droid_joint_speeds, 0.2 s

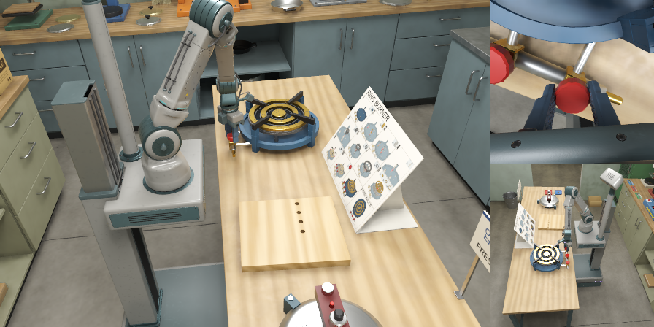R joints -15 28 40 136 -41 27 58, 280 260 61, 0 0 -100, 50 -87 0, 36. Torso joints 557. Base. Camera 258 -1050 922, 4 80 -60, 100 -9 -5

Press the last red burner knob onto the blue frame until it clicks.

[-0.05, 0.04, -0.07, 0.00, -0.06, -0.04, 0.05, 1.00, -0.003, 0.000, 0.000, 0.00]
